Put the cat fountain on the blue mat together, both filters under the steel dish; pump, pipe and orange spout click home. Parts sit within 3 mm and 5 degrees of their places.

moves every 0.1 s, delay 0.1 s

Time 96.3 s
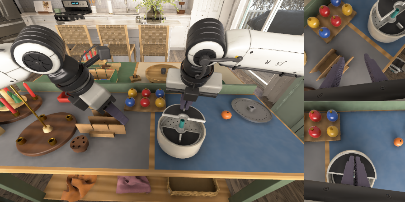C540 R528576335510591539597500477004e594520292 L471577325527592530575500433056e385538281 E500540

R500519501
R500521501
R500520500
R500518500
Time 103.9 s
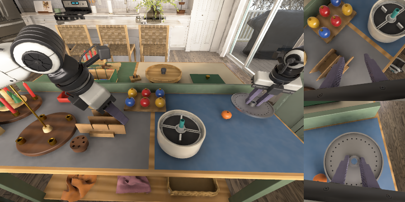C540 R614593362512594532594500465031e623534268 L471576325527592530575500433056e385538281 E500540

R462468484499491500500e501487497
R459470483500490500500e501488497
R458473482500489500500e500489498
R456477482499489501500
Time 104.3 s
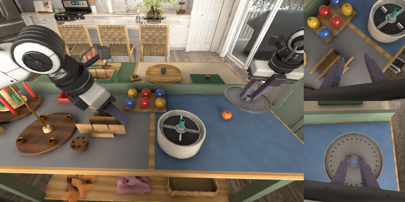C540 R597579355508594534598499479031e624529265 L471577325527592530575500433056e385538281 E500540

R454481482499489501500
R453485481500489500500
R453489480500489500500
R452491480500489501500
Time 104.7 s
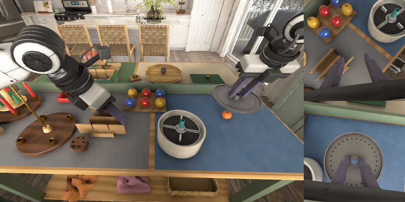C540 R577571346502594534600499496031e623525267 L471577324527592530575500433056e385538281 E500540

R452495479499489501500
R452498479499489500500
R452501480500490500500e487492514
R451503480500490500500
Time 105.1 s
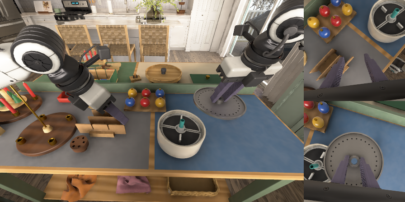C540 R555569337496594534599499513031e619523272 L471577324527592530575500433056e385538281 E500540

R452505479500490500500
R453507480500491501500
R459507482500492501500
R466506485499493500500
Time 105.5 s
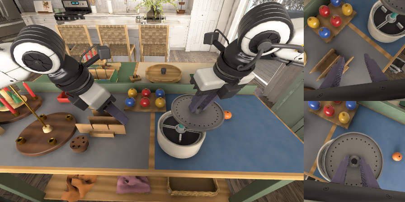C540 R534572328492594533596499527031e611521280 L471577324527592530575500433056e385538281 E500540

R477504490
R486503494500499501500
R494504497
R499505499
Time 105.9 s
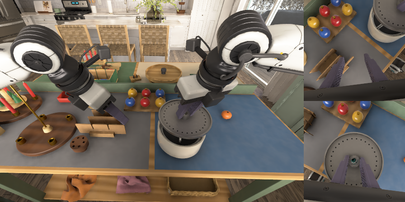C540 R525574324490594532595500531031e605521285 L471577324527592530575500433056e385538281 E500540

hold
hold
hold
R500501501500499500500
R499504502
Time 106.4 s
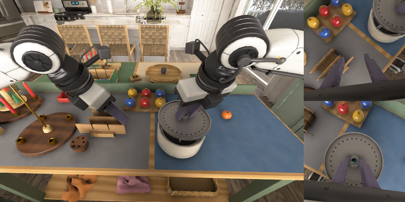C540 R525575324489594532595500531031e605521285 L471577324527592530575500433056e385538281 E500540

R499506502
R500507501
R500511500
R500515499
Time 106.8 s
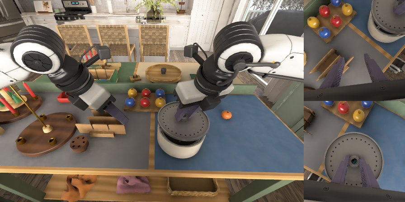C540 R525578325489594532595500532031e605523285 L471577324527592530575500433056e385538281 E500540

R500516500e501504500
R500515500
R501510500
R500506499
